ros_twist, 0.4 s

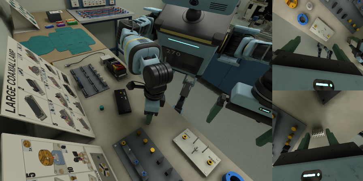R 600 30 896, 1 -1 -100, -90 -43 0, 54. L 617 273 1048, 0 0 -100, 0 -100 0, 110. Base. Camera 912 133 1349, -63 -34 -70, -52 85 6

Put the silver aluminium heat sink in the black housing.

right_twist: {linear: {x: 0.000, y: 0.000, z: 0.002}, angular: {x: 0.00, y: 0.00, z: 0.00}}
right_gripper: {position: 0.029}
left_twist: {linear: {x: 0.000, y: 0.000, z: 0.000}, angular: {x: 0.00, y: 0.00, z: 0.00}}
left_gripper: {position: 0.110}
cmd_vel: {linear: {x: 0.000, y: 0.000}, angular: {z: 0.000}}
